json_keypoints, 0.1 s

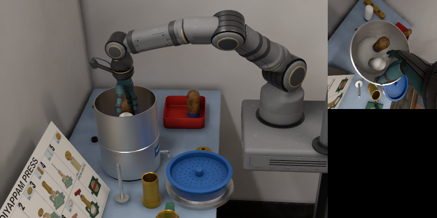R 548 73 1001, 17 46 -87, -30 -82 -49, 81, tips 7 18 106, 21 112 91, 4 115 97. Base. Camera 237 1311 1780, 12 -84 -53, -99 -11 -5
{"arm": {"points": [526.8, 17.9, 1105.7, 562.4, 114.4, 1025.9, 532.6, 32.0, 976.4], "thumb": [7.3, 18.0, 106.2], "index": [20.9, 111.9, 90.6], "middle": [3.8, 114.8, 97.5]}, "base": [0.0, 0.0, 0.000]}

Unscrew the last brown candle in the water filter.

{"arm": {"points": [525.3, 3.3, 1142.9, 573.4, 95.3, 1064.5, 533.5, 18.2, 1013.9], "thumb": [7.7, 17.6, 106.2], "index": [20.8, 112.0, 90.5], "middle": [3.7, 114.7, 97.1]}, "base": [-0.1, -0.1, 0.000]}
